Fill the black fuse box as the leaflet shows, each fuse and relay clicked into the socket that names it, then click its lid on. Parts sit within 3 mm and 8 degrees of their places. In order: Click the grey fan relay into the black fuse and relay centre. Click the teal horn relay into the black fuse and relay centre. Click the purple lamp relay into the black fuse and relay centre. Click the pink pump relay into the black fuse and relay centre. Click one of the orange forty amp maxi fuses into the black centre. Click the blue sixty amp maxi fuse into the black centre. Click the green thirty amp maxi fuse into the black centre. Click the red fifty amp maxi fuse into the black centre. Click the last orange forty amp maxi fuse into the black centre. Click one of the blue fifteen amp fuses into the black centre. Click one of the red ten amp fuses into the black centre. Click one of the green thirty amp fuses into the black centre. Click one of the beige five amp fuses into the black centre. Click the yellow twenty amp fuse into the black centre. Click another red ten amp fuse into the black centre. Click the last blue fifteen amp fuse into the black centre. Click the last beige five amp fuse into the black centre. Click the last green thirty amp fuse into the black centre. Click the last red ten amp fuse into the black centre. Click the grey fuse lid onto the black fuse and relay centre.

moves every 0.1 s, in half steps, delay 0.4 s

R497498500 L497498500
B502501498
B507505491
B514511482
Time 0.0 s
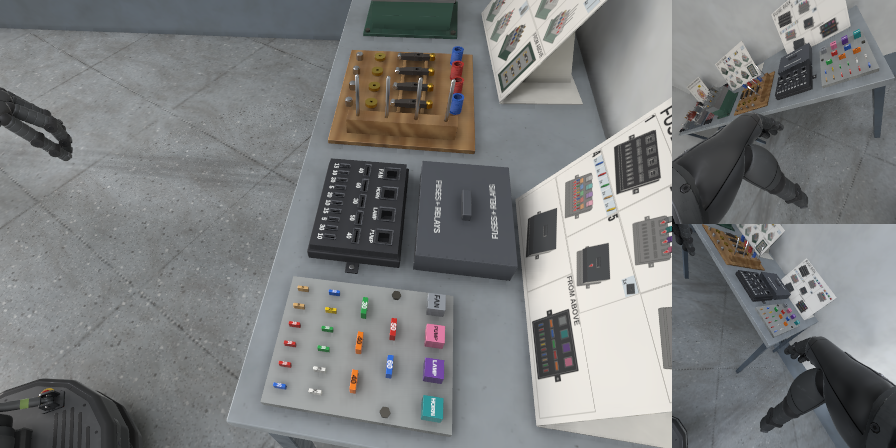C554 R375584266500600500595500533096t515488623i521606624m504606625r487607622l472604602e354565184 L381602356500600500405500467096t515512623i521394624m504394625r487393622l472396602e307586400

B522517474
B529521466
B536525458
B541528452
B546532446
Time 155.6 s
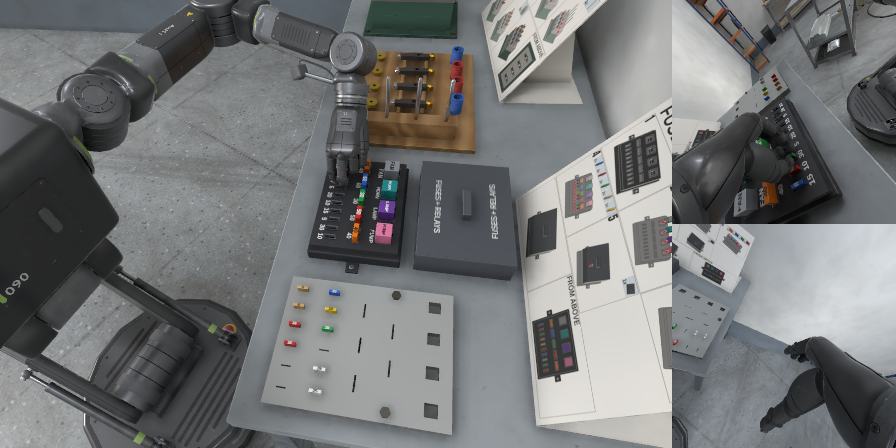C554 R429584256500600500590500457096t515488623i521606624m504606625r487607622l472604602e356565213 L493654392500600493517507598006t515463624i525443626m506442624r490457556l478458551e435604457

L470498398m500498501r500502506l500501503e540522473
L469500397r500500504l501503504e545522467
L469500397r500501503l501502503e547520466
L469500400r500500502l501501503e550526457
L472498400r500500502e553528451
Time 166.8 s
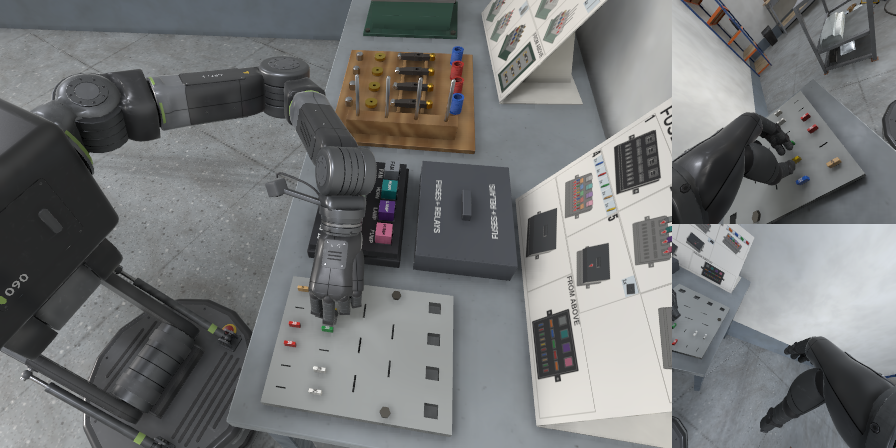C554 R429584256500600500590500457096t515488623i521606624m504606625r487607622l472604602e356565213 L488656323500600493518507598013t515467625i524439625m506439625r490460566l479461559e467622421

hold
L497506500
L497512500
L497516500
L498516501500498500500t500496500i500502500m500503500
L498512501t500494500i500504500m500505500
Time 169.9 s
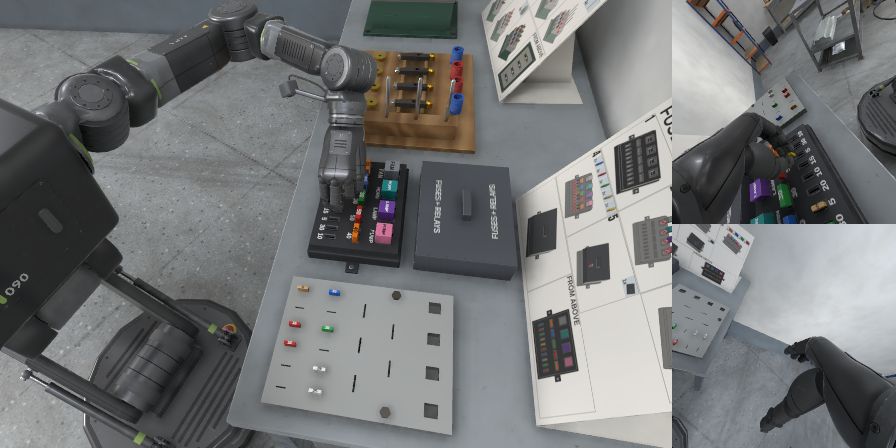C554 R429584256500600500590500457096t515488623i521606624m504606625r487607622l472604602e356565213 L491648373500600492517508598001t515460624i524444625m507445625r490458556l478458551e444610451

L500502503
hold
hold
hold
hold
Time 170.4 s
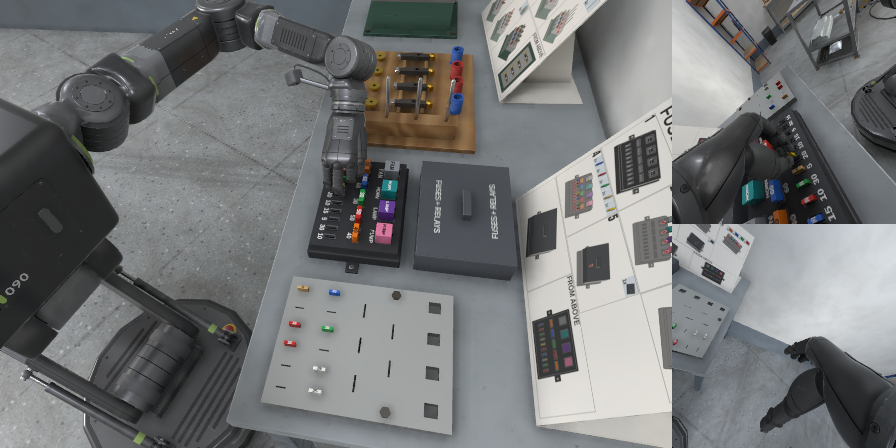C554 R429584256500600500590500457096t515488623i521606624m504606625r487607622l472604602e356565213 L492651383500600492517507598001t515460624i524444625m507445625r490458556l478458551e438606455

hold
L499498496
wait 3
L496502498500508500500t502483494i498508497m498509496r500499500
L494510499500514500500t503480492i498509496m498510495
L496512498
L497510500502504499500
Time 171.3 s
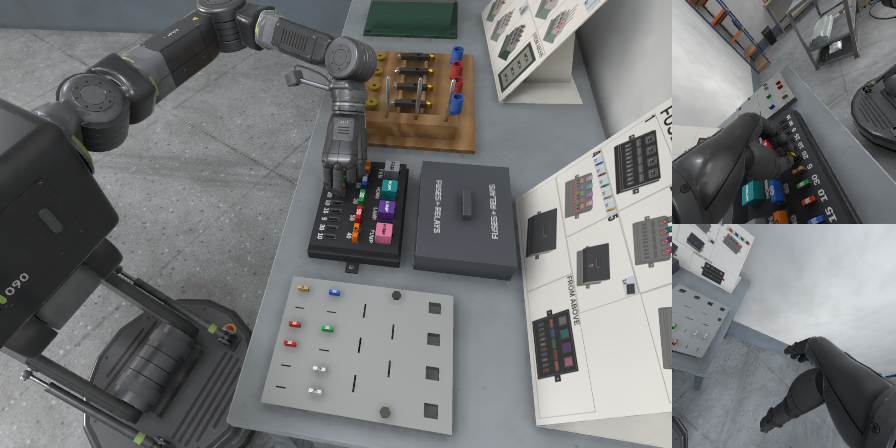C554 R429584256500600500590500457096t515488623i521606624m504606625r487607622l472604602e356565213 L492651383500600493517507598001t515460624i524444625m507445625r490458556l478458551e438606455

L498508501
L498508501
L498512501
L498514501
L498514501
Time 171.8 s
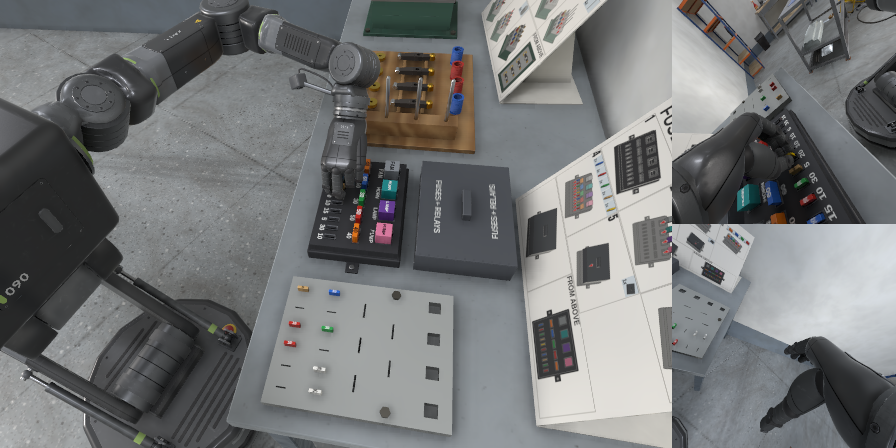C554 R429584256500600500590500457096t515488623i521606624m504606625r487607622l472604602e356565213 L491654383499600493524507597000t515459624i524444625m505445625r490457556l478458551e439607454

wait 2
L498508501
L500502500
L498502501
L500502503t502481492
hold
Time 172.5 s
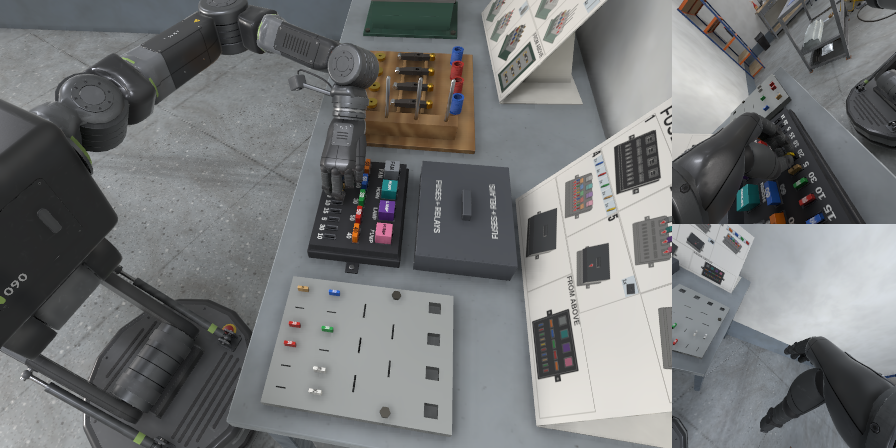C554 R428584256500600500590500457096t515488623i521606624m504606625r487607622l472604602e356565213 L491654383500600493524507597000t515459624i523444625m505445625r490457556l478458551e439607454

L498502501
L498504497
L497502492
hold
L499500496
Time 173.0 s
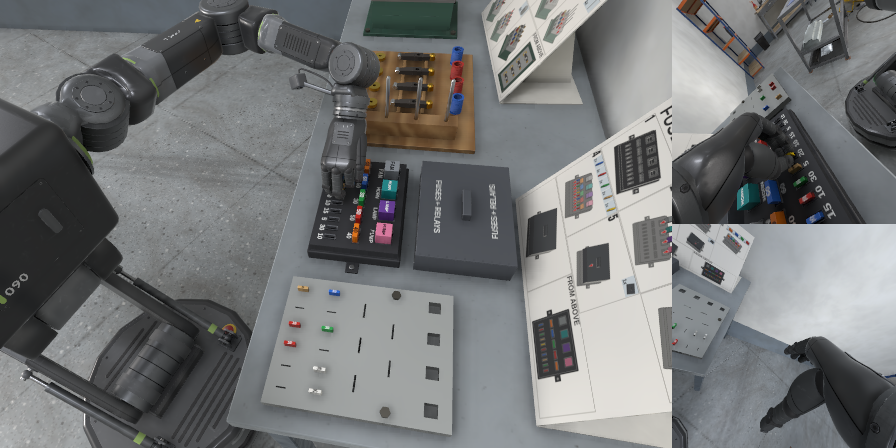C554 R429584256500600500590500457096t515488623i521606624m504606625r487607622l472604602e356565213 L491654383500600493524507597000t515460624i524444625m505445625r490457556l478458551e439607454

hold
L500502500
L498504501
L498506501
L499508498
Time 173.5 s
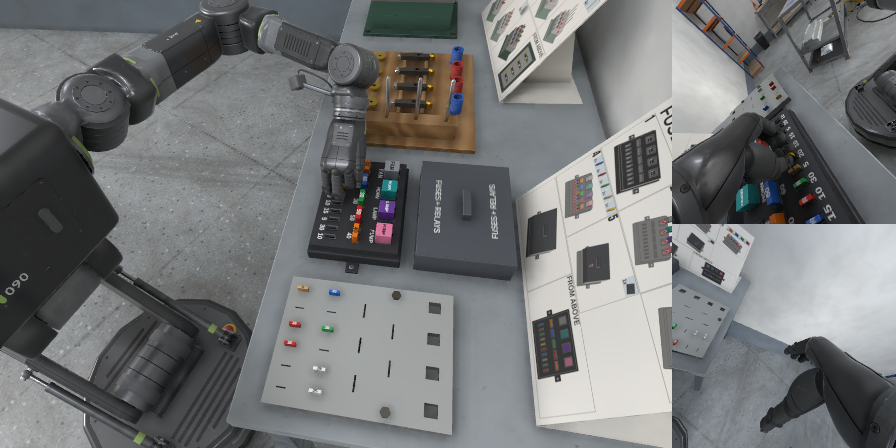C554 R429584256500600500590500457096t515488623i521606624m504606625r487607622l472604602e356565213 L491654383500600493524507597000t514460624i524444625m505445625r490457556l478458551e439607454

L500510500
hold
hold
L498514501t501480492i498510497
L498518501t501479491i498511496m500510495
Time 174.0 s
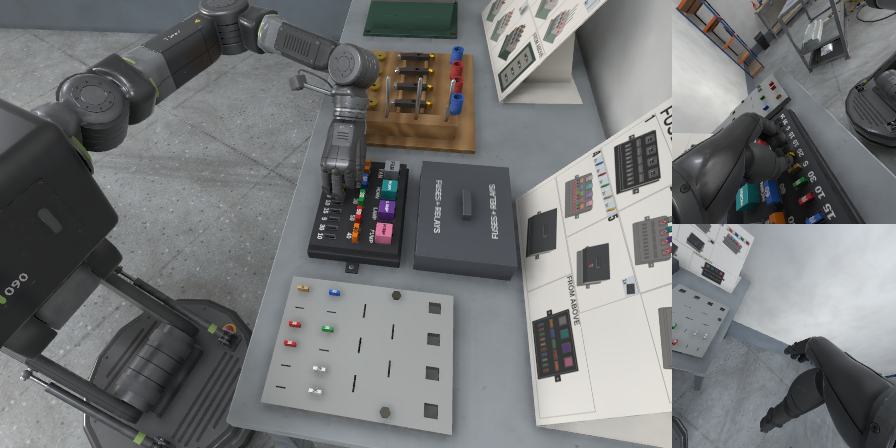C554 R429584256500600500590500457096t515488623i521606624m504606625r487607622l472604602e356565213 L491654383500600493524507597000t514459624i524444625m505445625r490457556l478458551e439607454

L498522501
L498524501
L500520500
Lt503477490i498510496
hold
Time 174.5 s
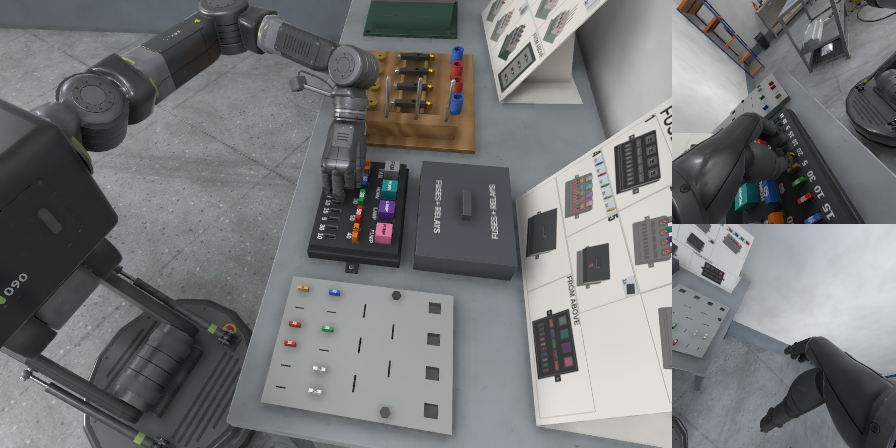C554 R428584256500600500590500457096t515488623i521606624m504606625r487607622l472604602e356565213 L491655383500600493524507597000t514459624i524444625m505445625r490457556l478458551e439607454

hold
L500508497t502488496i499505498m500506498
L499498496t500501500i500501500m500501500
L499498496i500499500m500499500
L498496494t500501500i500498500m500498500
L498484494t499501500i500497500m500497500
L496470488t499502500i500497500m500497500
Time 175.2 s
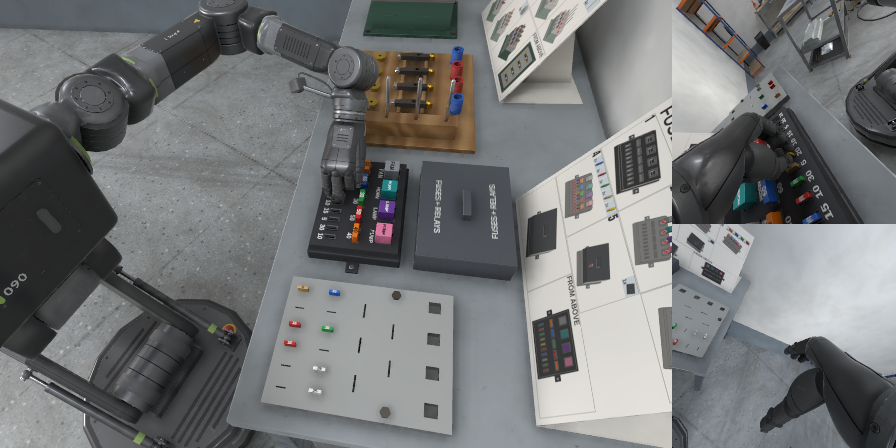C554 R428584256500600500590500457096t515488623i521606624m504606625r487607622l472604602e356565213 L491656383500600493524507597000t514459624i524444625m505445625r490457556l478458551e439607454

L490466465t500502499
L482472435500498500500t500503499r500500501l500500501e523508484
L475484410m500499500r500503503l500501504e534512475
L472492397500498500500t501503500m501499500r500502506l500501503
L470498391500498500500m501499500r500500504l501502505
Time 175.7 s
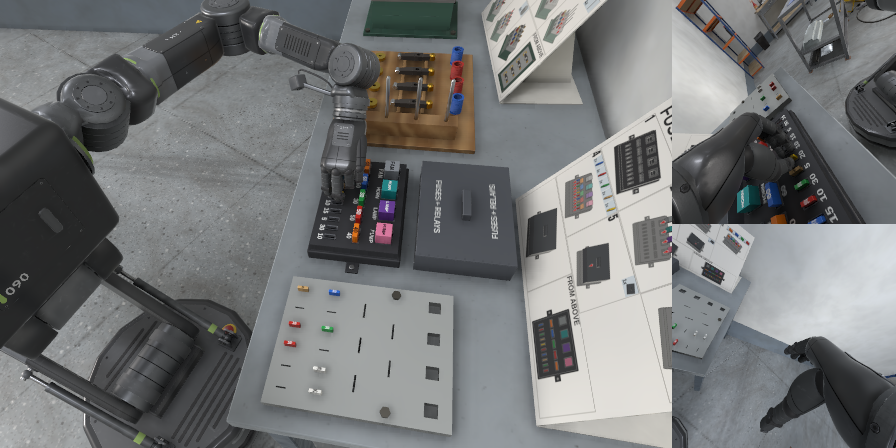C554 R429584256500600500590500457096t515488623i521606624m504606625r487607622l472604602e356565213 L491653382500600493524507597007t514463625i524441625m505442625r490457556l478458551e440608454

L469500390m501499500r500500503l500500503
L469500390498496501500r500500502l500500503
L469500390r500500502l500500502
L467500391499498498500r500500502e553518432
L468500392499498498500i499499500r500500502l501500501e553514425
